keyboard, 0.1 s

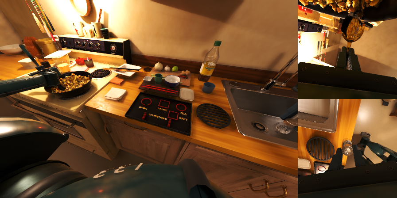R 410 235 165, 0 100 1, 8 1 -100, 28. L -610 271 533, -76 16 63, -64 2 -77, 8. Base. Head 20 42. Camera 421, 0 67 74, 100 0 0

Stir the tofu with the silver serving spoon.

R> x9 L> a1 r1 w1 e1 x8
